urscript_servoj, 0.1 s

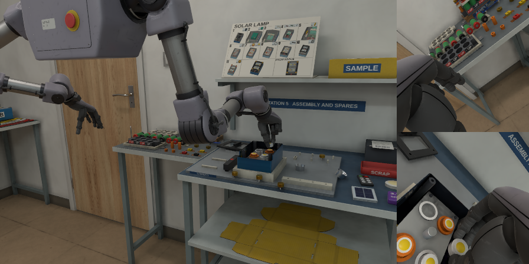R joints 5 9 97 0 -63 -1, 517 -355 128, 3 -17 -98, 100 0 3, 18, tips 14 29 124, 22 61 125, 5 62 125, -12 43 55, -28 40 51. L joints -53 51 136 0 -46 51, 275 360 178, 0 0 -100, -100 0 0, 96, tips 15 12 123, 26 -105 124, 5 -106 125, -16 -106 122, -40 -102 103. Torso joints 569. Base. Camera -596 -663 451, 85 47 -23, 48 -88 -3
servoj([0.0841, 0.1568, 1.6969, -0.0050, -1.1035, -0.0164]) # right
rq_move(208) # right
set_thumb([0.014, 0.029, 0.124]) # right
set_index([0.022, 0.061, 0.125]) # right
set_middle([0.005, 0.062, 0.125]) # right
set_ring([-0.012, 0.043, 0.055]) # right
set_little([-0.028, 0.040, 0.051]) # right
servoj([-0.9174, 0.8959, 2.3690, 0.0066, -0.8035, 0.8908]) # left
rq_move(0) # left
set_thumb([0.015, 0.012, 0.123]) # left
set_index([0.026, -0.105, 0.124]) # left
set_middle([0.005, -0.106, 0.125]) # left
set_ring([-0.016, -0.106, 0.122]) # left
set_little([-0.040, -0.102, 0.103]) # left
set_torso([0.569])
set_base([0.000, 0.000, 0.0000])

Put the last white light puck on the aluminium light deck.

servoj([0.1487, 0.0886, 1.6131, -0.1120, -1.1187, 0.1521]) # right
rq_move(247) # right
set_thumb([0.016, 0.040, 0.121]) # right
set_index([0.021, 0.055, 0.123]) # right
set_middle([0.005, 0.058, 0.123]) # right
set_ring([-0.012, 0.042, 0.056]) # right
set_little([-0.027, 0.040, 0.051]) # right
servoj([-0.9149, 0.8931, 2.3694, 0.0109, -0.8047, 0.8856]) # left
set_base([0.000, 0.000, -0.0001])
